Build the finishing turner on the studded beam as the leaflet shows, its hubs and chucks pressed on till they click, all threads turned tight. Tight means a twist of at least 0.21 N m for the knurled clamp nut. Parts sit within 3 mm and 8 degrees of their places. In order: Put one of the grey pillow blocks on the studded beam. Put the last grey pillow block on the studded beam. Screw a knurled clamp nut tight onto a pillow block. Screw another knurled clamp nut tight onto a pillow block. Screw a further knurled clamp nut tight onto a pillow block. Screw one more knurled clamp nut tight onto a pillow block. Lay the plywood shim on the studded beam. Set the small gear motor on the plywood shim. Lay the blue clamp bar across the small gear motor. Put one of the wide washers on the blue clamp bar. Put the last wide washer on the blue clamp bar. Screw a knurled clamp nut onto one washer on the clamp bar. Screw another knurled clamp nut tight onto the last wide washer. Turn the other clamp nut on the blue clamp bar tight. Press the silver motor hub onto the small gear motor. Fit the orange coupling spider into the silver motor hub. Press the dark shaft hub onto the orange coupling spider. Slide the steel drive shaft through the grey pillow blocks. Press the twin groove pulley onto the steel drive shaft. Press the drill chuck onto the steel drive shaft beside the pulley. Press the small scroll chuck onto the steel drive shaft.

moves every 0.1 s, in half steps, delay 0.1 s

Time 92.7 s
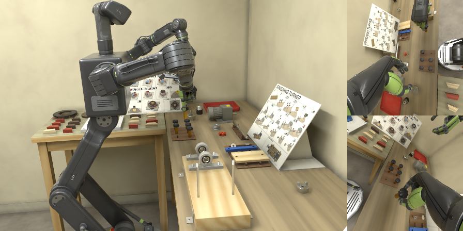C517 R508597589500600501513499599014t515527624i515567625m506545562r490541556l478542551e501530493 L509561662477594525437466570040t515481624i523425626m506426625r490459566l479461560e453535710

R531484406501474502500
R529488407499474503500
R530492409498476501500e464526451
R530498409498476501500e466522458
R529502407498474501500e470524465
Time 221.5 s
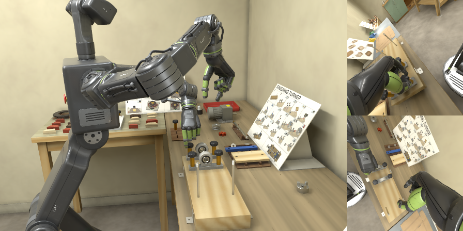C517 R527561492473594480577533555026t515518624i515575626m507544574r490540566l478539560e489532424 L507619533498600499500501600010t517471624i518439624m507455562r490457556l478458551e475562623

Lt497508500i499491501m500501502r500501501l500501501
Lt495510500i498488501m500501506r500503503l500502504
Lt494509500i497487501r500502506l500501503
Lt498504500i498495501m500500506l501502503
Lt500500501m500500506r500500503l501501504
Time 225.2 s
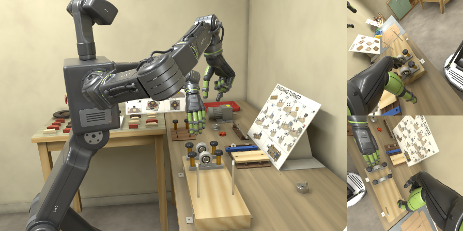C517 R528561492473594480577533555026t515518624i515575626m507544574r490540566l478539560e489532424 L513608553500600498494502600096t515512623i521394624m504394625r488394622l473399604e468556636

L522502591502490499500
L522504590500490500500
L522508590500490500500e471502528
L522508591500490500500
L522508591502490499500
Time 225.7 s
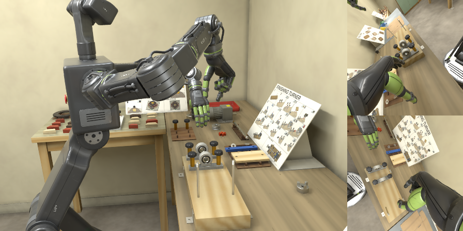C517 R528561492473594481577533555026t515518624i515575626m507544574r490540566l478539560e489532424 L520609577500600498484502599096t515512623i521394624m504394625r488394622l473399604e459558646

L520514590502492499500
L521518586500492500500
L520522584501490502500
L519526582502490499500e496510501
L519534580502490499500e497512499
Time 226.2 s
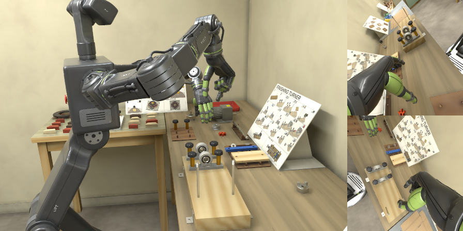C517 R528561492473594480577533555026t515518624i515575626m507544574r490540566l478539560e489533424 L527614602500600498475502597096t515512623i521394624m504394625r488394622l473399604e454561649

L517542568500492500500e504518492
L511550555500494500500e505526490
L507540536502496499500e507518489
L503530518502496499500
L502514506
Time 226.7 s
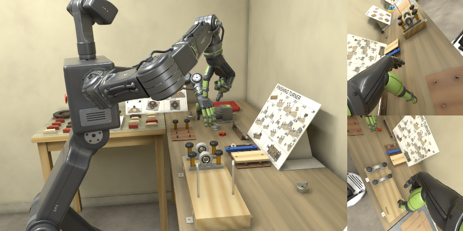C517 R528561493473594480577533555026t515518624i515575626m507544574r490540566l478539560e489532424 L531626618500600498468501595096t515512623i521394624m504394625r488394622l473399604e454566648

hold
hold
hold
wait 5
B502494495
B505483484
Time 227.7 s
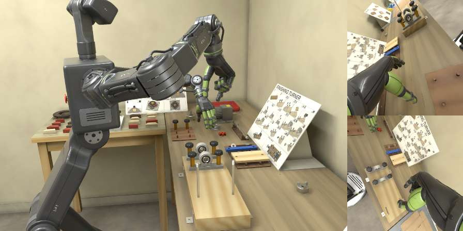C517 R528561492473594480577533555026t515518624i515575626m507544574r490540566l478539560e489532424 L532628619500600499467501595096t515512623i521394624m504394625r488394622l473399604e454567648

B508470472
B510459463
B512451456
L498496494 B513447452
B513448453
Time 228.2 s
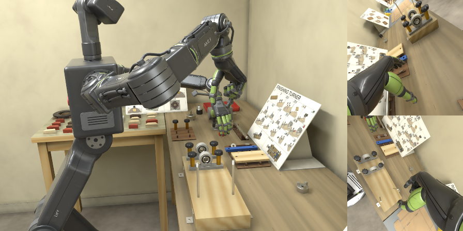C517 R533562459471594484583533544026t515518624i515575626m507544574r490540566l478539560e484533393 L554628584500600499480501598096t515512623i521394624m504394625r488394622l473399604e483567619

B512452456
B510460463
B507471473
B504483484
hold
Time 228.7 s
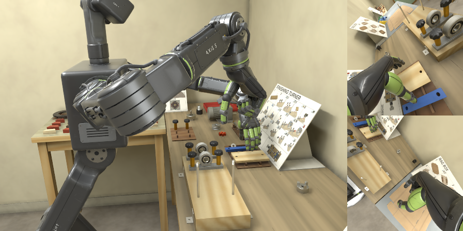C517 R533562425469594489588533533026t515518624i515575626m507544574r490540566l478539560e478532370 L570627547500600500493500600096t515512623i521394624m504394625r488394622l473399604e502567596

hold
hold
hold
hold
hold
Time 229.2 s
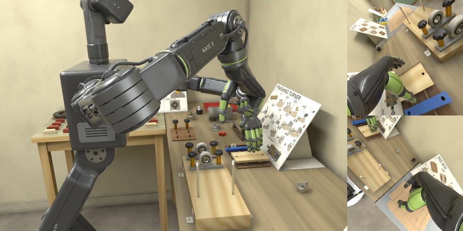C517 R532561425469594488589533532026t515518624i515575626m507544574r490540566l478539560e477532369 L571628545500600499494501600096t515512623i521394624m504394625r488394622l473399604e504567593

hold
hold
hold
hold
hold
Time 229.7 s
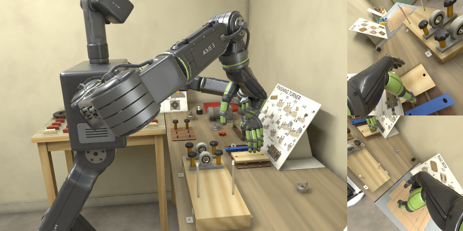C517 R532561424469594489589533532026t515518624i515575626m507544574r490540566l478539560e477532368 L571628545500600499494501600096t515512623i521394624m504394625r488394622l473399604e504567593

hold
hold
hold
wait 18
L496500501
L496504501500498500500
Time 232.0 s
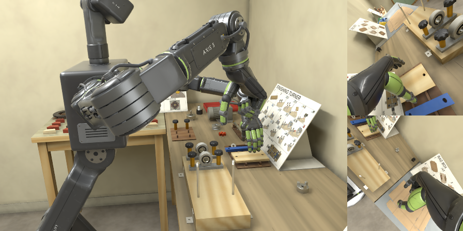C517 R532561424469594488589533532026t515518624i515575626m507544574r490540566l478539560e477532368 L571628545500600499494501600096t515512623i521394624m504394625r488394622l473399604e504567593

L497508503
L497516503
L496520501
L496516501
L496510501
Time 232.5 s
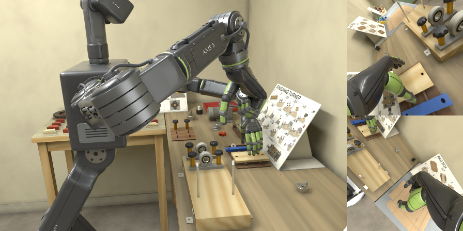C517 R532561424469594488589533532026t515518624i515575626m507544574r490540566l478539560e477532368 L570632545500600499493501600096t515512623i521394624m504394625r488394622l473399604e503569593

L498504501
hold
hold
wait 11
L497498499
hold
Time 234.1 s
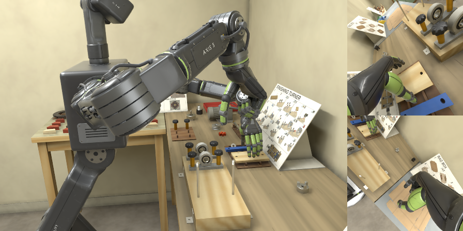C517 R532561424469594488589533532026t515518624i515575626m507544574r490540566l478539560e477532368 L571633545500600499493501600096t515512623i521394624m504394625r488394622l473399604e503570592

hold
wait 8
L497502503
L497508503
L497516503
L499522503
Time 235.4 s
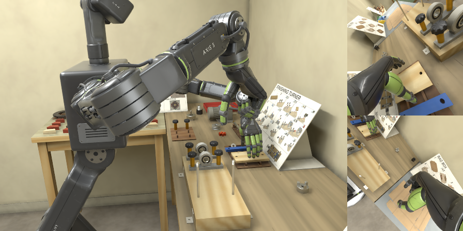C517 R532561424469594488589533532026t515518624i515575626m507544574r490540566l478539560e477532368 L570634545500600499493501600096t515512623i521394624m504394625r488394622l473399604e503570592

L499522503
L498520501
L498514501
L496508501
hold
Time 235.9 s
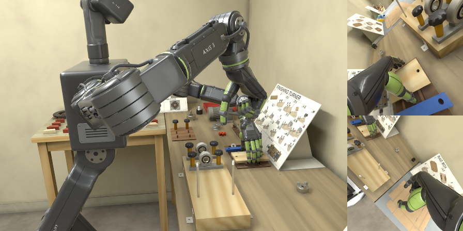C517 R532561424469594488589533532026t515518624i515575626m507544574r490540566l478539560e477532368 L571640545500600499493501600096t515512623i521394624m504394625r488394622l473399604e503573590

hold
L498498501t500490502i500508502m500507501r500506500l500506503
Lt500484501i500517501m500513500r500512500l500511505
Li500515501m500512500r500512500l500511504
Lt500501500i500499500r500512500l500504502
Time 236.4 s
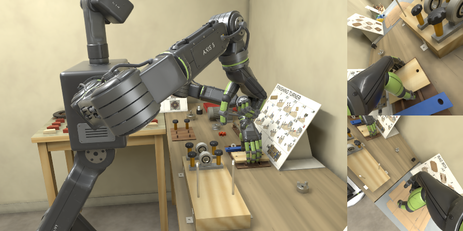C517 R532561424469594488589533532026t515518624i515575626m507544574r490540566l478539560e477532368 L570640545500600499493501600086t515504624i521404625m504403625r488402622l472407608e503574590

Lt500494501i500501501m500499500r500501500l500497499
Lt499486502i499505501m500499500
L498496501t499479502i499508501m500499500r501500500
L498490501t499483502m500503500r500502500
L498480501t500484501i500510501m500505500l500501500
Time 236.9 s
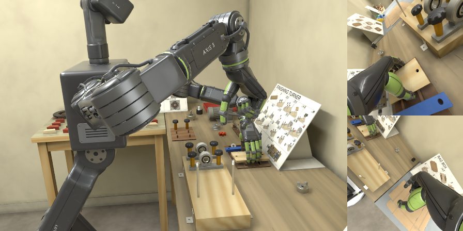C517 R532561424469594488589533532026t515518624i515575626m507544574r490540566l478539560e477532368 L570640545500600499493501600086t515503625i521403625m504402625r487402621l472406608e503573591

L496462499
L494442495e498468515
L489422487r501503501e498458520
L484412476e497458518
L477416467e497462516
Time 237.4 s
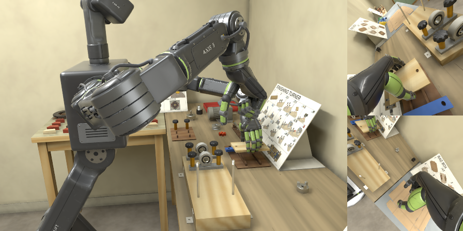C517 R532561424469594488589533532026t515518624i515575626m507544574r490540566l478539560e477532368 L568623542500600499493501600085t515503624i521403625m504403625r488403622l472408608e502565595

L472422458t499484501r500502500e499464511
L467430448e500468506
L464436438e501472502
L457446430e505474496
L455448424e508476491
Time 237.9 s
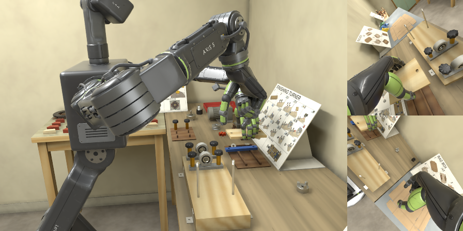C517 R532561424469594488589533532026t515518624i515575626m507544574r490540566l478539560e477532368 L560607529500600500493500600085t514503624i521403625m504403625r487403621l472407608e502557598

L453458425e512476486
L453462423
L451472423
L453474423
L453480423
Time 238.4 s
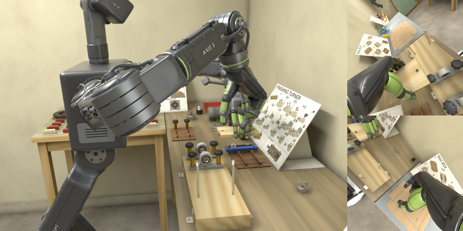C517 R532561424469594488589533532026t515518624i515575626m507544574r490540566l478539560e477532368 L547597505500600500493500600085t514503624i521403625m504403625r487403621l472407608e506550592

L453484423e522478462
L452488421
L449492418
L449494418
L450502421
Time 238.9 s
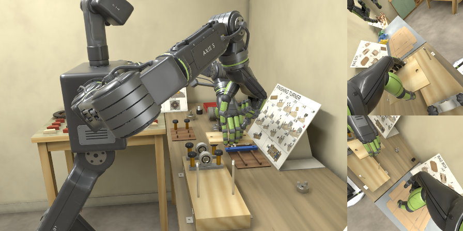C517 R532561424469594489589533532026t515518624i515575626m507544574r490540566l478539560e477533369 L535594485499600500493500600085t514503624i521403625m504403625r487403621l472407608e512546582

L453508425e521490441
L454514428e519492440
L462520439497500499500e514496445
L470524457t501483502
L481516474
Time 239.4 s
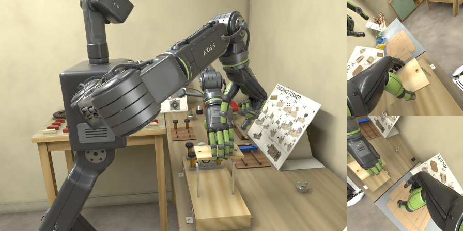C517 R532561423469594489589533532026t515518624i515575626m507544574r490540566l478539560e477532368 L523599464499600500493500600085t514503624i521403625m504403625r487403621l472407608e518543563

L491512490
L496506499
hold
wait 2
L496498501
L496504501501502497500
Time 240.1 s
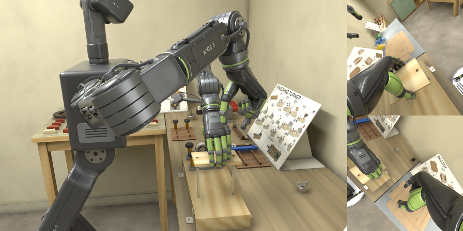C517 R532561424469594488589533532026t515518624i515575626m507544574r490540566l478539560e477532368 L522602463499600500493500600085t515503625i521403625m504403625r487403621l472407608e518544562

L496508501503502497500
L499508503
L499506503
L499506503
L499508503
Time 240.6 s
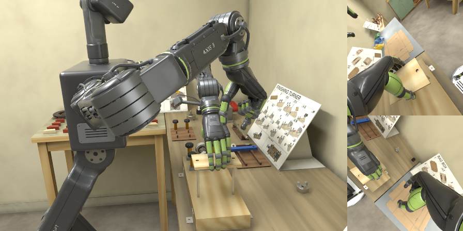C517 R532561423469594489589533532026t515518624i515575626m507544574r490540566l478539560e477532368 L522604462501600501494499600085t515503625i521403625m504403625r487403621l472407608e518545561

L498508501
L496506501
L497506503
L497504503
hold
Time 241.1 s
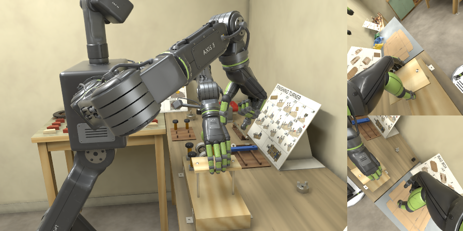C517 R532561424469594488589533532026t515518624i515575626m507544574r490540566l478539560e477532368 L522606462501600501494499600085t515503625i521403625m504403625r487403621l472407608e518547561

hold
L499500503
L499508503
L498518501
L498530501
L499542503
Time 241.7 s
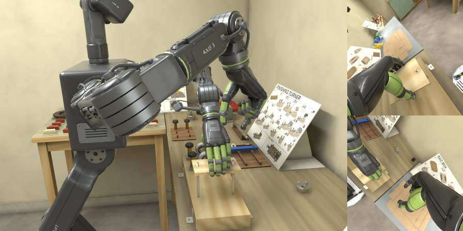C517 R532561424469594488589533532026t515518624i515575626m507544574r490540566l478539560e477532368 L522609462501600501494499600085t515503625i521403625m504403625r487403621l472407608e518548561

L499546503
L497546503
L496544501
L496546501
L499546503
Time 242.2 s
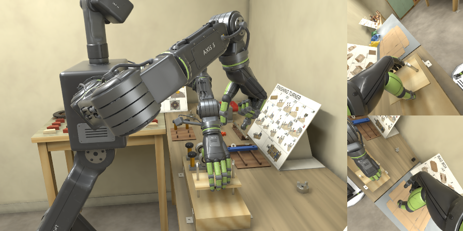C517 R532561424469594488589533532026t515518624i515575626m507544574r490540566l478539560e477532368 L522623462500600501494499600085t515503625i521403625m504403625r487403621l472407608e518558559

L499540503
L499530503
L499520503
L496510501
L496504501
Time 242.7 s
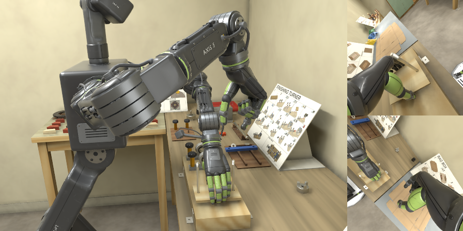C517 R532561424469594488589533532026t515518624i515575626m507544574r490540566l478539560e477532368 L523632463500600501494499600085t515503625i521403625m504403625r487403621l472407608e518563559

hold
hold
Lt500488501i500507501m500503500
Lt500496500i500502500m500501500r500501500
Lt500501500i500499500m500499500r500499500l500499500
Lt500503500i500497500m500497500r500496500l501499500
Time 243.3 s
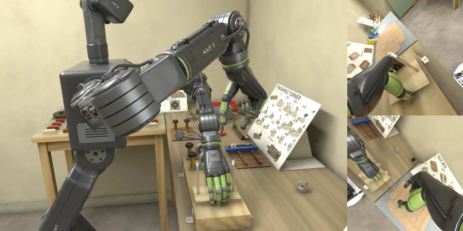C517 R532561424469594488589533532026t515518624i515575626m507544574r490540566l478539560e477532368 L522633462501600501494499600087t515504624i521403625m504403624r487403621l472407608e518563559

Lt500504500i500497501m500494500r500495500l500496499
Lt500507499i500494500m500490501r500493500l500490495
Lt500505499i500494499m500489501r500494500l500491496
Lm501491500l499492496
hold
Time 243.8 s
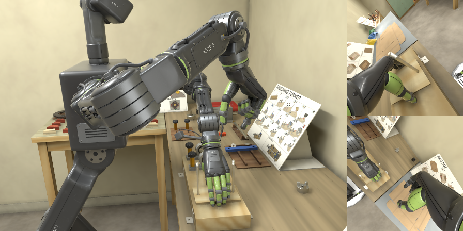C517 R532561424469594488589533532026t515518624i515575626m507544574r490540566l478539560e477532368 L522633463501600500494500600096t515512623i521395624m504392625r487394621l473398603e518563559

Lm501498500
Lm500500501
Lm500501500
L499498503m500502500
Lm500503500
hold
L497494503m500504501
L497490503
L498474501m500502500
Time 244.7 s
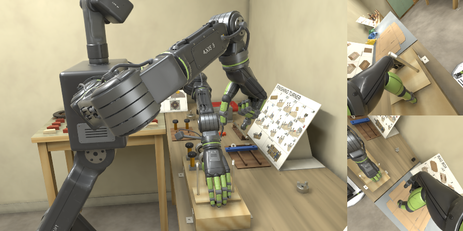C517 R532561423469594489589533532026t515518624i515575626m507544574r490540566l478539560e477532368 L522633463501600501494499600096t515512623i521394624m504392625r487393621l472395602e518563559

L498460501
L498460501
L496470501
L496482501
L499494503
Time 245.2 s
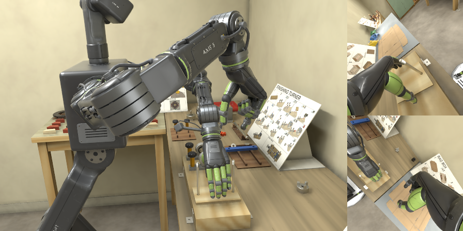C517 R532561424469594488589533532026t515518624i515575626m507544574r490540566l478539560e477532368 L522625463501600501494499600096t515512623i521394624m504394625r487393621l472395602e518559560

hold
hold
hold
hold
L499482503t500497501i500502501m500501500r500503500l500502501
L499462504500498500500t500492502i500504501m500502500
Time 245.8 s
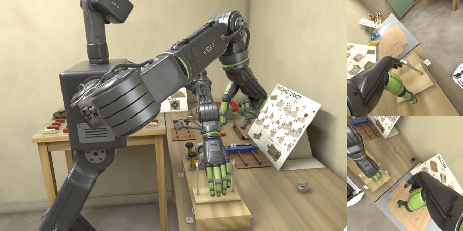C517 R532561424469594488589533532026t515518624i515575626m507544574r490540566l478539560e477532368 L522624463501600501494499600096t515512623i521394624m504394625r487393621l472395602e518559560

L503438510500492500500t500498500i500501500m500501500e501462510
L507422515499484503500i499500500m500502500e501448516
L512420517499474503500t500503499i500497499m500501500l500501501
L515426521499468504500t500501500
L516438524499466504500l501500500
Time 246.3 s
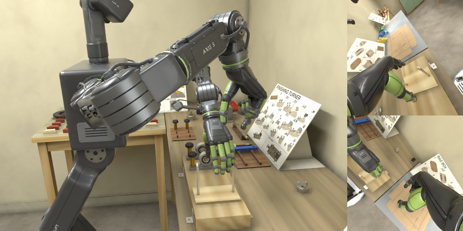C517 R532561424469594488589533532026t515518624i515575626m507544574r490540566l478539560e477532368 L525606466499600500479499598096t515510623i521399626m504396625r487396621l472398603e518548564

L519442528499464504500
L520446531499464504500l500499500
L523450533497464503500e487462525
L526452536497464503500e486466523
L527456540497464505500e486472523
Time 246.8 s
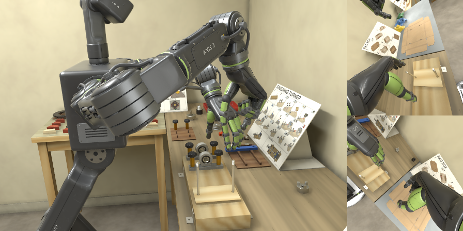C517 R532561424469594489589533532026t515518624i515575626m507544574r490540566l478539560e477532368 L532590474495600497444499583096t515509624i521399626m504396625r487396621l472397603e514536572

L527460540497464503500e487478525
L530464541497464503500e487482525
L530468543497466503500e486484523
L531470545497466503500
L531472547497464503500
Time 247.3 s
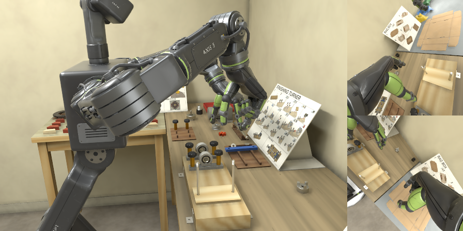C517 R532561424469594488589533532026t515518624i515575626m507544574r490540566l478539560e477532368 L539582484493599492422499562096t515509624i521399626m504396625r487396621l472397603e511532578

L531474547496464501500
L534478548496466501500
L534482548496466501500
L535482550496464501500
L535484552496464501500e488488514
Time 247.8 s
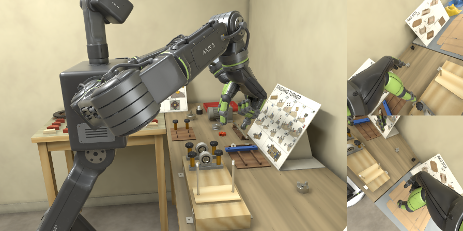C517 R532561424469594488589533532026t515518624i515575626m507544574r490540566l478539560e477532368 L550575498495599486404499529096t515509624i521399626m504396625r487396621l472397603e506529586

L535488550496464501500
L535490550496464499500
L535494550496466499500
L535496550496466499500
L533498552496464499500
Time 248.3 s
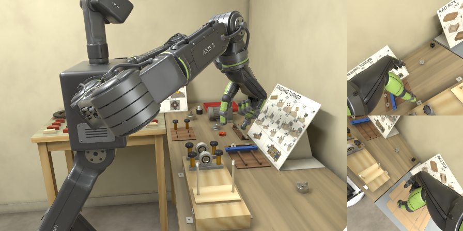C517 R532561424469594488589533532026t515518624i515575626m507544574r490540566l478539560e477532368 L560574510499598481400499499096t515509624i521399626m504396625r487396621l472397603e504528589

L533500551497464499500
L534504548497466499500e498496501
L535506550496464499500
L535506550495464497500
L533512551497464497500
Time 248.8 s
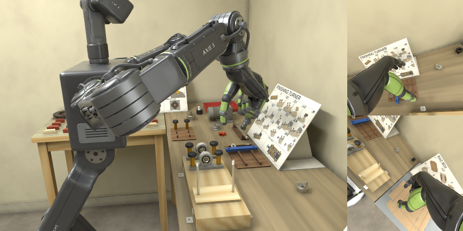C517 R532561424469594488589533532026t515518624i515575626m507544574r490540566l478539560e477532368 L570575523507597478406499465096t515509624i521399626m504396625r487396621l472397603e503528591

L533516551497464497500
L531518547495464497500
L531522545497464497500
L530524543497466497500
L528530542497466497500
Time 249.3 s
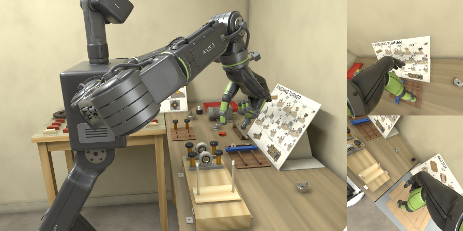C517 R532561424469594488589533532026t515518624i515575626m507544574r490540566l478539560e477532368 L580580536517596479424499435096t515509624i521399626m504396625r487396621l472397603e504531591

L525534540497464497500e515516483
L524540536499466496500e514516483
L523546533498470494500e515522483
L519558528499478496500e513532488
L514566525499486498500e512536490
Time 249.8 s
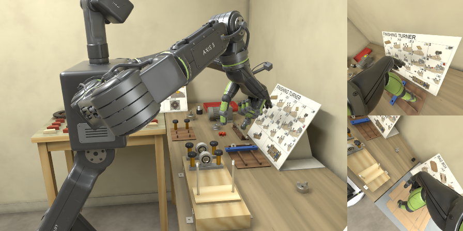C517 R532561424469594488589533532026t515518624i515575626m507544574r490540566l478539560e477532368 L588592546526595483447499415096t515509624i521398626m504396625r487396621l472397603e508536587

L507554517
L503534510499498498500
L499516504
hold
hold
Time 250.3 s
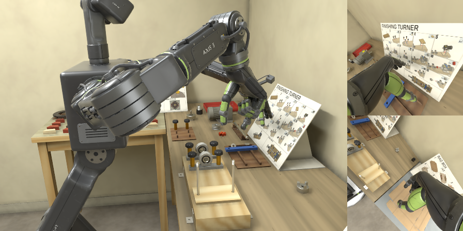C517 R532561424469594488589533532026t515518624i515575626m507544574r490540566l478539560e477532368 L590603549527595484451499413096t515509624i521398626m504396625r487396621l472397603e509543586

L498498501
B504505506
B510514517
B516524529
B521532539
B526540549
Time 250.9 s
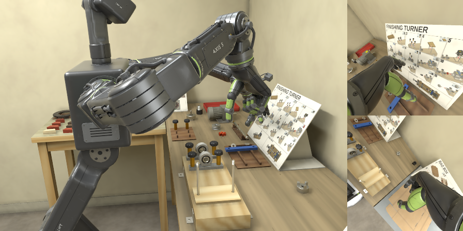C517 R541561437470594487587533538026t515518624i515575626m507544574r490540566l478539560e493532383 L591603565528595486457500410096t515509624i521398626m504396625r487396621l472397603e507543602

B530547556
B533552561
L495496497500500500500 B535554564
B535555566
B533553563
